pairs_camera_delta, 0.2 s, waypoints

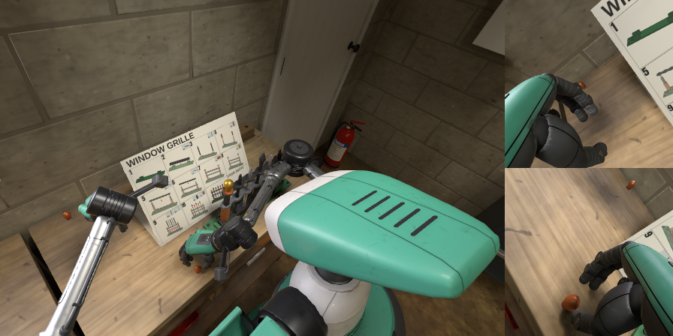R -159 275 773, -15 71 69, -96 -27 6, 34, tips 15 22 125, 24 71 126, 7 71 125, -10 40 66, -21 39 60. L -330 129 652, -14 68 72, 70 58 -41, 35, tips 15 -22 124, 24 -72 125, 6 -72 125, -10 -40 66, -22 -39 59. Base. Camera 815, 15 -69 -71

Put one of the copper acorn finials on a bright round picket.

R: position x=+0 y=+8 z=+6 rotation rx=+0.3 ry=+0.2 rz=+0.6 grip=+1 thumb thumb_x=+0 thumb_y=+0 thumb_z=+0 ring ring_x=+0 ring_y=-1 ring_z=+0 little little_x=+0 little_y=+0 little_z=+0 | L: position x=+0 y=+0 z=+0 thumb thumb_x=+0 thumb_y=+0 thumb_z=+0 index index_x=+0 index_y=+0 index_z=+0 middle middle_x=-1 middle_y=-1 middle_z=+0 ring ring_x=+0 ring_y=+0 ring_z=-1 little little_x=+0 little_y=+0 little_z=+0 | base forward=+0 left=+0 turn_left=+0.0
